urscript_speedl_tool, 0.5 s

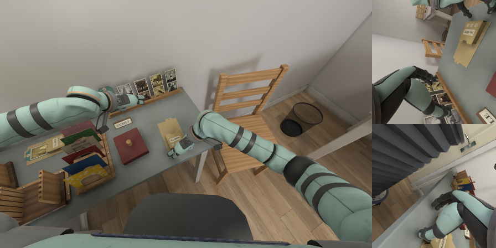R -24 569 240, -14 97 22, -85 0 -53, 57, tips 13 4 105, 18 73 106, 4 74 105. L -207 447 379, -18 85 49, -90 6 -43, 64, tips 13 -1 105, 18 -78 106, 4 -77 106. Base. Head 2 52. Camera 583, 0 84 55, 100 0 0

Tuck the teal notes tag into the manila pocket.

speedl(in_tool([-0.009, 0.000, 0.003, 0.00, 0.00, 0.00]), a=5) # right
rq_move(94) # right
set_thumb([0.000, -0.002, 0.000]) # right
set_index([0.000, 0.005, 0.000]) # right
set_middle([0.000, 0.003, 0.000]) # right
speedl(in_tool([-0.083, 0.096, 0.046, -0.08, -0.67, 0.01]), a=5) # left
rq_move(53) # left
set_thumb([0.000, 0.000, 0.000]) # left
set_index([0.000, 0.000, 0.000]) # left
set_middle([0.000, 0.000, 0.000]) # left
set_base([0.000, 0.000, 0.000])
set_head([0.00, 0.00])
